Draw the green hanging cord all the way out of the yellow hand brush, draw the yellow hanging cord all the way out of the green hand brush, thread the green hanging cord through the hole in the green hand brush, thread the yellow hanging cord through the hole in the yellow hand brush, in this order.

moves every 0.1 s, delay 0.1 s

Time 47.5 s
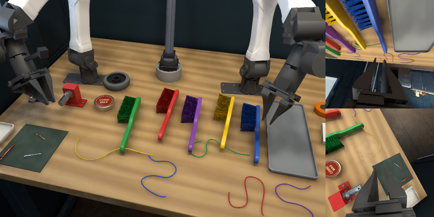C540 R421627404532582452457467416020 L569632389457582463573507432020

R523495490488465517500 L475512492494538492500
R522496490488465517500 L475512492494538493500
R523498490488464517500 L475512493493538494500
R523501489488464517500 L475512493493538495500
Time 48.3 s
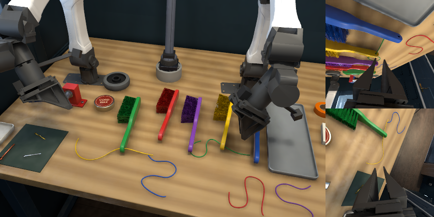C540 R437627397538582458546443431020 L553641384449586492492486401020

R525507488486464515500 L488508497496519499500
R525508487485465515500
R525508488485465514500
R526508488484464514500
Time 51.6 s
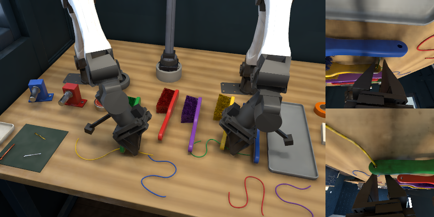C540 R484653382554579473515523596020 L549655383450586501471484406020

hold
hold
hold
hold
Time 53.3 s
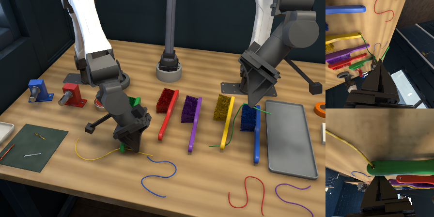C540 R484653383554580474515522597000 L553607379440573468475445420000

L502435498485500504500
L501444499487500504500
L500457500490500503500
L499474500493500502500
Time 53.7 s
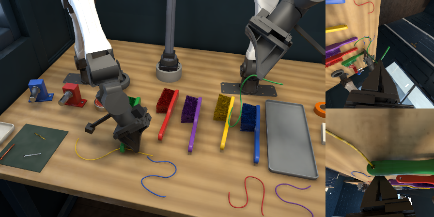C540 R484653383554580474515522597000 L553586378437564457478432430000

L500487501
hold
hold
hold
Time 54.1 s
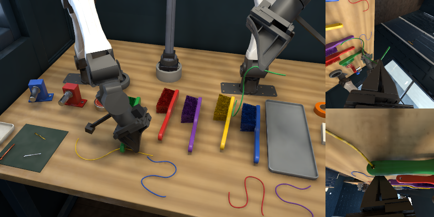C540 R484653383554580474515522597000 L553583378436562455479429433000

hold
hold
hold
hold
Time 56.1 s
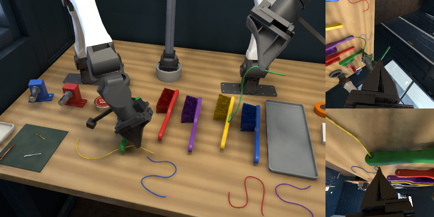C540 R486647383555579473516522596000 L553583378436562455479429433000

R518442494493503494500
R520439495494503494500
R522437496494503494500
R522435496494503493500
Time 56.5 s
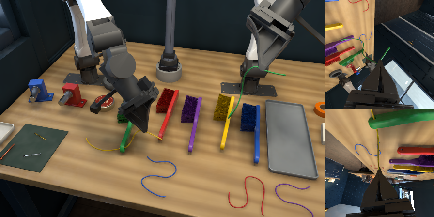C540 R492628381559573465521528594000 L553583378436562455479429433000

R523434496494503493500
R523436495495503494500
R522438495495503494500
R523441494495503494500
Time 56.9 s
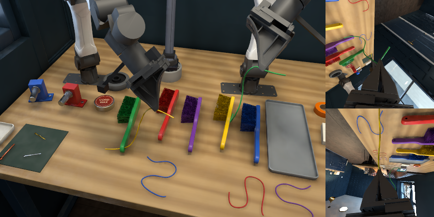C540 R499607379563566459526532591000 L553583378436562455479429433000

R523450495496504495500
R522483495499504497500
R519520495502504500500
R515549496505503502500
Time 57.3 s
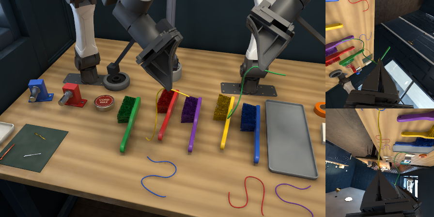C540 R507593377565560453532534588000 L553583378436562455479429433000

R512561496505503503500
R510564497505502503500
R510564496505502503500
R510565496505502503500
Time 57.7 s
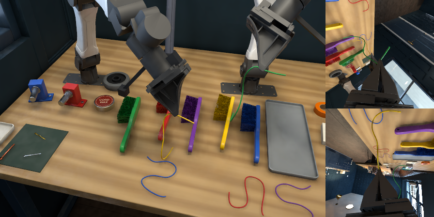C540 R511613375561564455534530589000 L553583378436562455479429433000

R510564497505502503500
R510560498505502503500
R511553498504502502500
R514541496
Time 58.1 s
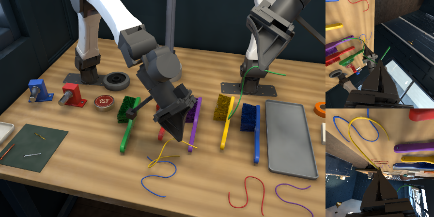C540 R515633374558569457535527590000 L553583378436562455479429433000

R516532495
R517528495
R518526494
R519524493
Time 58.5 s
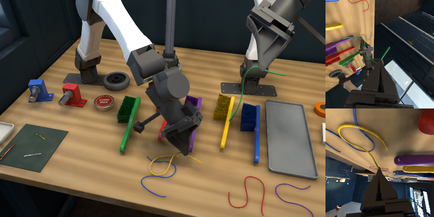C540 R520644372558570457536526590000 L553583378436562455479429433000

R518521494
R513514496
hold
hold
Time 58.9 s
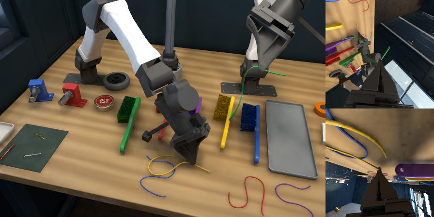C540 R524650371558570457536525590000 L553583378436562455479429433000

hold
hold
hold
hold
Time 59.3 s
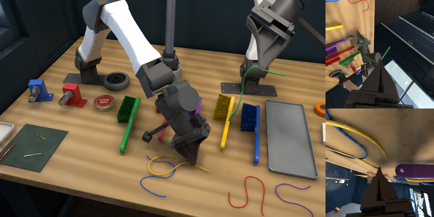C540 R524650371558570457536525590000 L553583378436562455479429433000

hold
hold
hold
hold
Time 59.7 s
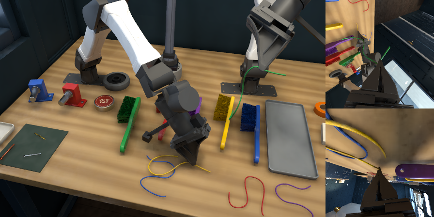C540 R524650371558570457536525590000 L553583378436562455479429433000

hold
hold
hold
hold
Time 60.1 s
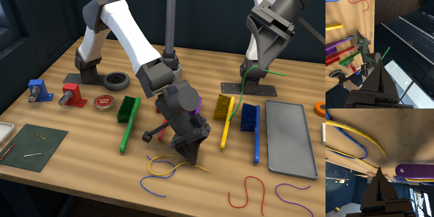C540 R524650371558570457536525590000 L553583378436562454479429433000

hold
hold
hold
hold
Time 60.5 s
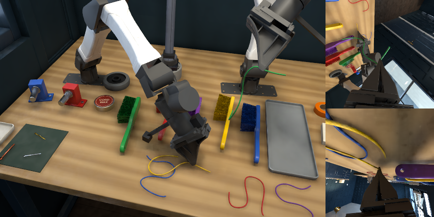C540 R524650371558570457536525590000 L553583378436562454479429433000

hold
hold
hold
hold
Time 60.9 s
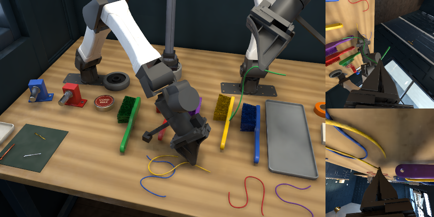C540 R524650371558570457536525590000 L553583378436562454479429433000

hold
hold
hold
R502501499500501499519
hold
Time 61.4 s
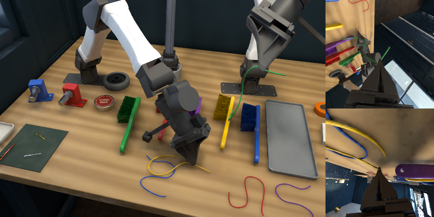C540 R524650371558570457536525590000 L553583378436562454479429433000

R503502500
hold
R499495502500502500500
R495483505501506499500
R488469509501510498500
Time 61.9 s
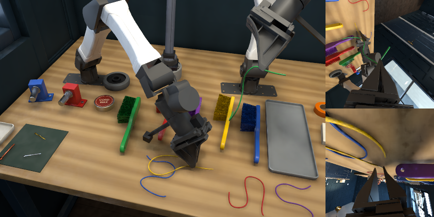C540 R525650371558569457537525590019 L553583378436562454479429433000

R482457512501515497500
R472452513500518496500 L492498501500500501500
R459455514500521496500 L478501503501500501500
R451462517501521496500 L463504503502500502500
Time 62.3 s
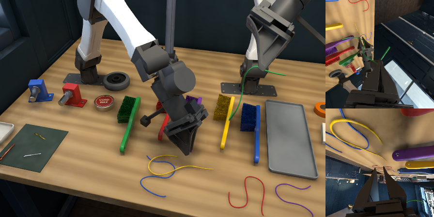C540 R519638373552568449551523583019 L552583378436562455479429433000

R445468519501521496500 L448508504503500503500
R443473520501522496500 L440509504504500503500
R442477522501521496500 L434509504504500504500
R441481523501521496540 L432508504503500504500
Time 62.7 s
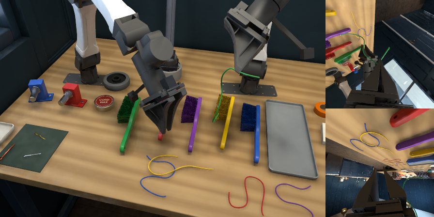C540 R502626379542566438571520568019 L537584379434562456481430431000

R440483523501522496540 L431507505503499504500
R439486523501522496540 L431506506503500504500
R438489523501522496520 L430505506503500504500
R437492524501522496500 L431504506503500505500
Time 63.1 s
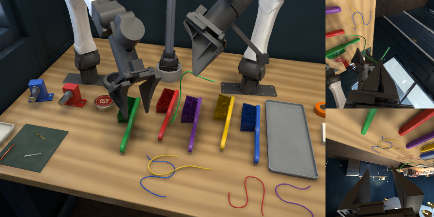C540 R482619387528565429587515548068 L514587380432560458485432428000

R437496525501522496500 L432505506503500505500
R436497526501521496500 L432506506503500505500
R436497527501521496500 L432506505503500504500
R436496527501521497500 L432507505504500504500
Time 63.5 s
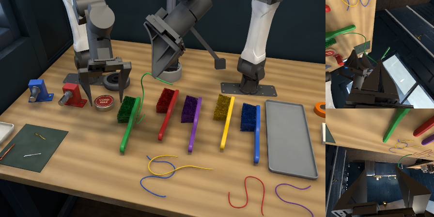C540 R461616395512565425596510524075 L491589382429558460488434425000

R437497526501521497500 L432510505504500504500
R437497526501521497500 L436517505504500504500
R437497526501521497500 L441527506505500503500
R438496526501521497500 L451541505506500500500
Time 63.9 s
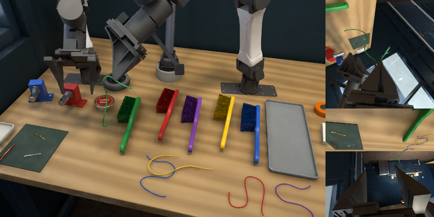C540 R439615403496565424600507500075 L469592384426556463491437423000

R440494526500520497500 L464555505507500495500
R447494524500518497500 L477564504508500492500
R456496522501515498500 L486568504508500492500
R471498516501511498500 L491568503508500493500
